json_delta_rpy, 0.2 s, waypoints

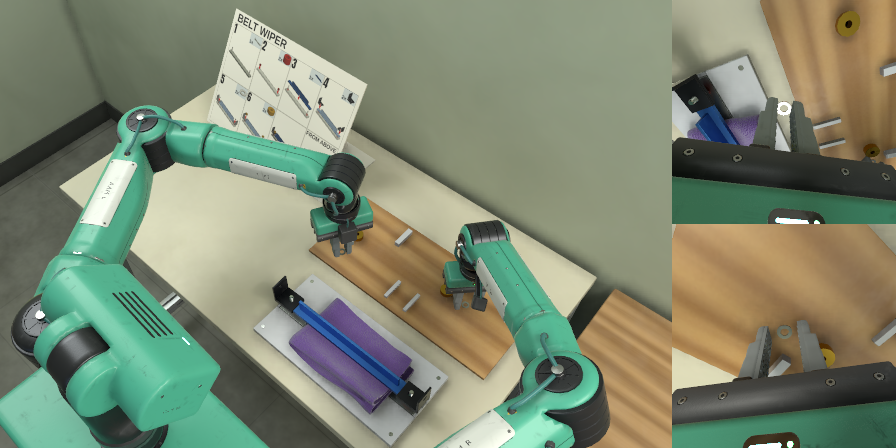R 691 -106 12, 0 0 -100, -72 70 0, 28. L 574 131 103, 0 1 -100, 87 -50 0, 14. Base. Camera 20 -370 1131, 45 42 -79, 67 -74 -1

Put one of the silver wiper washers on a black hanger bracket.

{"right": {"position": {"x": -0.1, "y": -0.2, "z": -1.1}, "rotation": {"roll": 0.0, "pitch": 0.1, "yaw": 0.0}}, "left": {"position": {"x": -52.6, "y": 12.0, "z": -0.2}, "rotation": {"roll": -0.2, "pitch": 0.3, "yaw": 15.1}, "grip": 0.00}}
